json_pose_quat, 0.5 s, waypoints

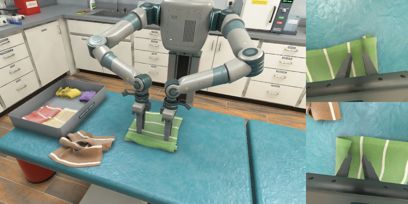R 631 -79 31, 10 0 -99, -99 0 -10, 34. L 634 66 33, 10 0 -100, 100 0 10, 34. Base. Camera 1355 207 724, -79 -24 -56, -31 95 3
{"right": {"position": [0.631, -0.079, 0.031], "rotation": [0.035, -0.708, 0.705, -0.037], "gripper": 0.034}, "left": {"position": [0.634, 0.066, 0.033], "rotation": [0.034, 0.707, 0.705, 0.034], "gripper": 0.034}, "base": [0.000, 0.000, 0.000]}

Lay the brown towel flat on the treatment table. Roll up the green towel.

{"right": {"position": [0.691, -0.079, 0.043], "rotation": [-0.023, -0.709, 0.705, 0.019]}, "left": {"position": [0.691, 0.065, 0.044], "rotation": [-0.021, 0.708, 0.705, -0.024]}}
